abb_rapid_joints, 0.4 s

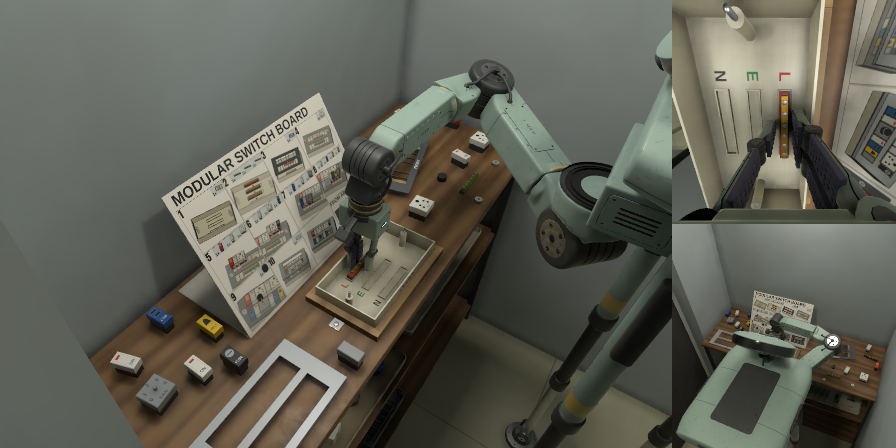R joints 41 105 -81 126 -73 89 -5, 571 153 829, 0 -1 -100, 100 0 0, 20. Torso joints 560. Base. Camera 235 741 1566, 41 -60 -69, -82 -57 1
MoveAbsJ [41.3,104.8,-81.2,125.9,-72.7,88.6,-4.8], vmax, fine, tool0;
g_MoveTo 20.3;
Set_torso [560.3];
Set_base [0.0,0.0,0.0];

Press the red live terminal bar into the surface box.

MoveAbsJ [42.0,105.4,-79.3,125.4,-71.2,89.4,-5.4], vmax, fine, tool0;
Set_base [-0.1,-0.1,0.0];
